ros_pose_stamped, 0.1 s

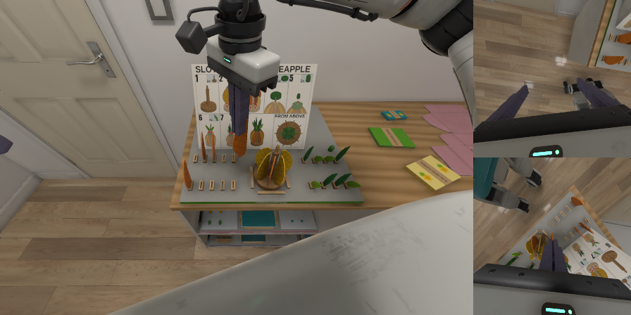R 414 -116 270, 0 0 -100, 93 36 0, 2. L 435 357 330, 0 0 -100, 0 -100 0, 128. Base. Head -18 52. Camera 141 -23 531, 58 -19 -79, -31 -95 0
right_pose: {position: {x: 0.4137, y: -0.1165, z: 0.2700}, orientation: {x: 0.568, y: 0.823, z: 0.000, w: 0.001}}
right_gripper: {position: 0.0019}
left_pose: {position: {x: 0.4349, y: 0.3566, z: 0.3302}, orientation: {x: 1.000, y: 0.000, z: 0.000, w: 0.000}}
left_gripper: {position: 0.1280}
base: {forward: 0.0000, left: 0.0000, turn_left: 0.000}
head: {pan: -0.313, tilt: 0.911}

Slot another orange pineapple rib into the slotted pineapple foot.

right_pose: {position: {x: 0.4134, y: -0.1562, z: 0.2702}, orientation: {x: 0.719, y: 0.695, z: -0.001, w: 0.001}}
right_gripper: {position: 0.0000}
left_pose: {position: {x: 0.4347, y: 0.3567, z: 0.3300}, orientation: {x: 1.000, y: 0.000, z: 0.000, w: 0.000}}
